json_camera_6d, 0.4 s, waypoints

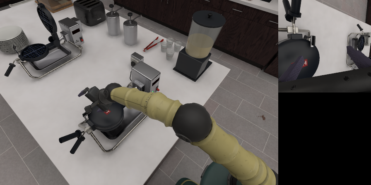R -239 49 778, -64 22 74, -65 -67 -37, 110. Camera 956, 2 -62 -79
{"arm": {"position": [-0.239, 0.049, 0.778], "rotation": [-0.411, 0.713, -0.568, -0.650, -0.666, -0.366], "gripper": 0.110}}

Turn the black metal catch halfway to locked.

{"arm": {"position": [-0.287, 0.065, 0.827], "rotation": [-0.412, 0.708, -0.574, -0.648, -0.670, -0.361], "gripper": 0.110}}
